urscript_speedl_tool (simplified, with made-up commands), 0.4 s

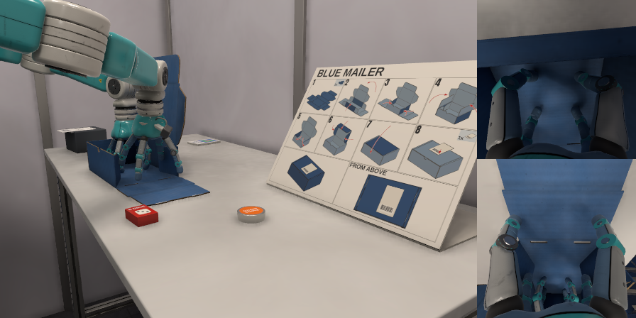R -214 201 881, -8 99 12, -98 -10 16, 126, tips 0 -72 123, 72 0 123, 0 74 123, -71 0 124. L -303 229 1012, 0 100 0, 24 0 97, 75, tips 0 44 123, 45 0 123, 0 -44 123, -44 0 123. Base. Camera 244, 0 21 98, 100 2 0

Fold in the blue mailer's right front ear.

right: speedl(in_tool([0.034, 0.030, -0.001, 0.00, 0.00, 0.00]), a=5)
right: rq_move(1)
right: set_thumb([0.000, 0.000, 0.000])
right: set_index([0.000, 0.000, 0.000])
right: set_middle([0.000, -0.003, 0.000])
right: set_ring([-0.003, 0.000, -0.001])
left: speedl(in_tool([0.000, 0.000, 0.000, 0.00, 0.00, 0.00]), a=5)
left: rq_move(87)
left: set_thumb([0.000, 0.000, 0.000])
left: set_index([0.000, 0.000, 0.000])
left: set_middle([0.000, 0.003, 0.000])
left: set_ring([0.000, 0.000, 0.000])
set_base([0.000, 0.000, 0.000])
